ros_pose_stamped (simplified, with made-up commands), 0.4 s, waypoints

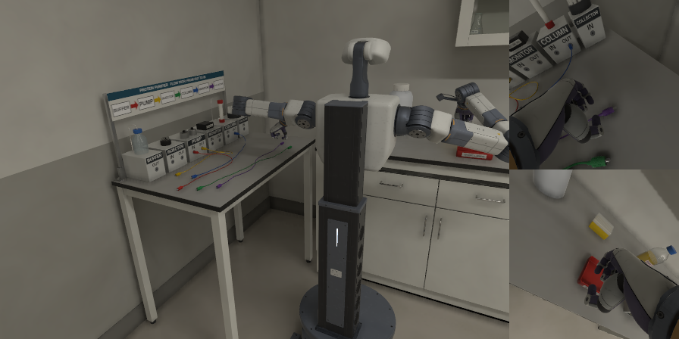R 521 -344 1063, 0 0 -100, 100 0 0, 13, tips 17 27 106, 17 67 108, 6 43 74, -10 40 66, -22 39 60. L 422 551 957, 26 0 -97, -1 -100 0, 13, tips 17 -27 106, 18 -67 108, 6 -44 74, -10 -40 66, -22 -39 59. Base. Camera -1312 -365 1546, 78 50 -37, 52 -85 -6
right_pose: {position: {x: 0.5214, y: -0.3438, z: 1.0632}, orientation: {x: -0.707, y: -0.707, z: 0.000, w: 0.000}}
right_gripper: {position: 0.0127}
right_thumb: {thumb_x: 0.0169, thumb_y: 0.0272, thumb_z: 0.1063}
right_index: {index_x: 0.0173, index_y: 0.0666, index_z: 0.1075}
right_middle: {middle_x: 0.0060, middle_y: 0.0432, middle_z: 0.0743}
right_ring: {ring_x: -0.0100, ring_y: 0.0402, ring_z: 0.0663}
right_little: {little_x: -0.0216, little_y: 0.0390, little_z: 0.0599}
left_pose: {position: {x: 0.4216, y: 0.5512, z: 0.9567}, orientation: {x: -0.991, y: 0.006, z: -0.132, w: 0.000}}
left_gripper: {position: 0.0132}
left_thumb: {thumb_x: 0.0169, thumb_y: -0.0270, thumb_z: 0.1064}
left_index: {index_x: 0.0176, index_y: -0.0668, index_z: 0.1076}
left_middle: {middle_x: 0.0062, middle_y: -0.0436, middle_z: 0.0739}
left_ring: {ring_x: -0.0098, ring_y: -0.0403, ring_z: 0.0657}
left_little: {little_x: -0.0216, little_y: -0.0393, little_z: 0.0592}
base: {forward: 0.0000, left: 0.0000, turn_left: 0.000}

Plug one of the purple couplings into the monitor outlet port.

right_pose: {position: {x: 0.5215, y: -0.3438, z: 1.0631}, orientation: {x: -0.707, y: -0.707, z: 0.000, w: 0.000}}
right_gripper: {position: 0.0128}
right_thumb: {thumb_x: 0.0170, thumb_y: 0.0270, thumb_z: 0.1063}
right_index: {index_x: 0.0168, index_y: 0.0666, index_z: 0.1075}
right_middle: {middle_x: 0.0060, middle_y: 0.0433, middle_z: 0.0745}
right_ring: {ring_x: -0.0101, ring_y: 0.0402, ring_z: 0.0664}
right_little: {little_x: -0.0213, little_y: 0.0388, little_z: 0.0603}
left_pose: {position: {x: 0.4410, y: 0.5504, z: 0.9159}, orientation: {x: -0.991, y: 0.001, z: -0.132, w: -0.001}}
left_gripper: {position: 0.0136}
left_thumb: {thumb_x: 0.0169, thumb_y: -0.0269, thumb_z: 0.1064}
left_index: {index_x: 0.0175, index_y: -0.0674, index_z: 0.1076}
left_middle: {middle_x: 0.0062, middle_y: -0.0437, middle_z: 0.0738}
left_ring: {ring_x: -0.0098, ring_y: -0.0403, ring_z: 0.0658}
left_little: {little_x: -0.0214, little_y: -0.0392, little_z: 0.0592}
